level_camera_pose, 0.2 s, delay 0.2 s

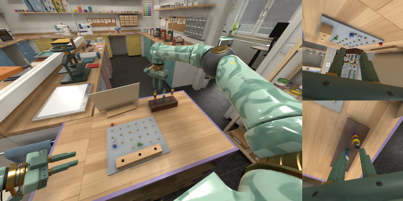R 40 356 555, 0 100 0, -82 0 57, 28. L -312 440 154, 63 57 53, -64 0 77, 30. Base. Head -25 41. Camera 552, 0 65 76, 100 0 0
R510589389500600500418500557028 L422610288563557553436500577030 B500500500 E500500

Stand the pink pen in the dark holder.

R508589388500600500418500557028
